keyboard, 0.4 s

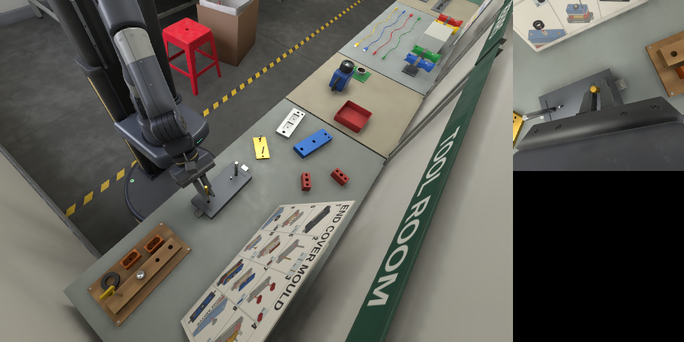R -86 645 309, 39 83 -40, -71 -1 -71, 9. Base. Camera 721, 8 85 52, 100 -9 0

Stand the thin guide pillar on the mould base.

> f9 x9
